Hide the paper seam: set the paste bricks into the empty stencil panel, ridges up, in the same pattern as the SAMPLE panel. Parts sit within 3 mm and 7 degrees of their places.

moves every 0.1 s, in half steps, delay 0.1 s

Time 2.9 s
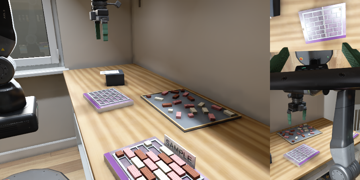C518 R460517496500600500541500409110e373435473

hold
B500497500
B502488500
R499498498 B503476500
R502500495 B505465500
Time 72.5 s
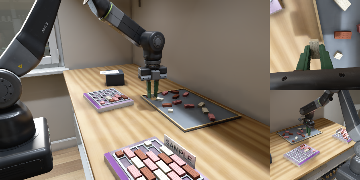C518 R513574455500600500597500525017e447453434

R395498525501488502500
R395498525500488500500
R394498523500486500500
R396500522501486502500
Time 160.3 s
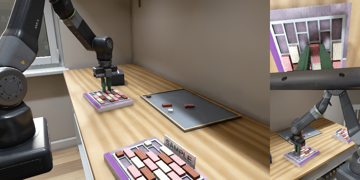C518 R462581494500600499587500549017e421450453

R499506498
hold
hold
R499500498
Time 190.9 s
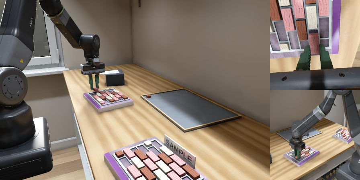C518 R446578499500600500413500451017e412448452

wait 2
R499498498
hold
R499506498
R499512498502502499500
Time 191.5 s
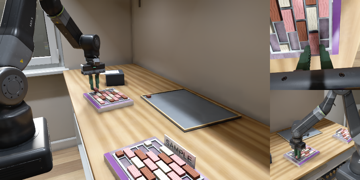C518 R446578499500600500413500451017e412448452

R499514498
R499510498500500500500
R502508499
R502506499
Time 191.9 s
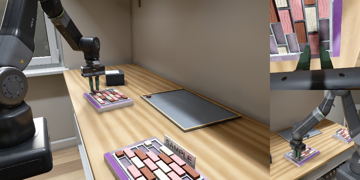C518 R446581499500600500413500451017e413449454

R499506498
hold
R499502498
hold
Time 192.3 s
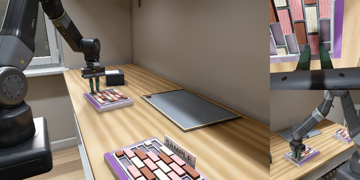C518 R446583499500600500413500451017e413449455

hold
R501500497500500500511
hold
hold
R499500498
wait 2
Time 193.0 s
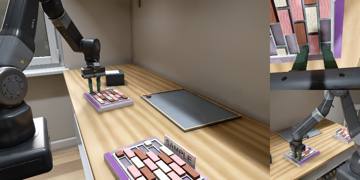C518 R446583499500600500413500451028e413450455

R499494498
R501484497
R509474496
R525466493
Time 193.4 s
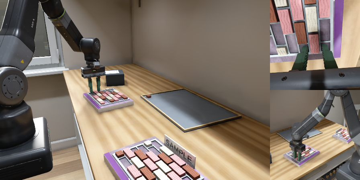C518 R446582499500600500413500451028e413449454

R547468492
R571478488500498500500
R588488487
R598494485500498500500
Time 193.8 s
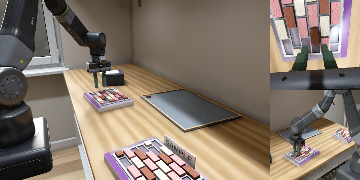C518 R456576498500600500413500451028e416448450

R605496484
R605496484499498498500
R604496483
R604498483502498499500
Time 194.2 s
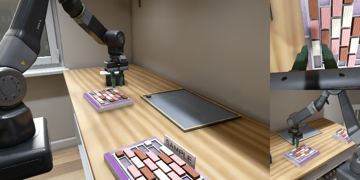C518 R478575495499600500414499449028e428452451

R605504484502498499500
R602512483
R592520486499498498500
R579522487
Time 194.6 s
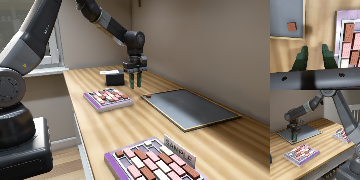C518 R501576491499600500414500448028e442459452

R559520489
R533516494
R514510498
R504504498500498500500
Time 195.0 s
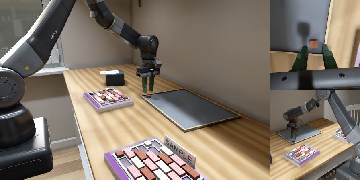C518 R514581489499600500415499448028e451465453

hold
hold
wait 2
R497498499
R496496502
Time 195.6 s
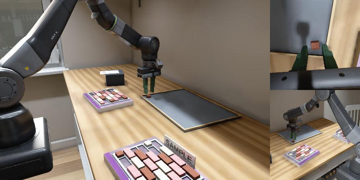C518 R515581489499600500415499447028e451466453

hold
R499498498
hold
hold
